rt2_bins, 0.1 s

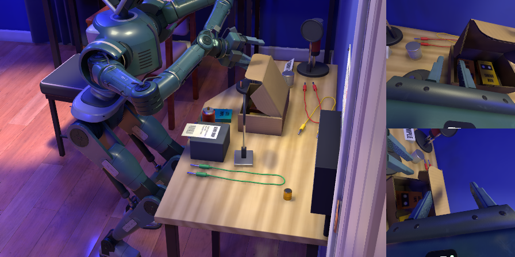R 518 1 1037, 70 64 -33, 41 2 91, 80. L 494 103 933, 91 1 -42, 0 -100 -3, 31. Base. Camera 924 -1704 1848, -30 79 -54, 94 33 -4

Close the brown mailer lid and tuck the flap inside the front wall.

0 128 128 128 128 128 128 69 135 125 126 127 122 130 182 128 128 128
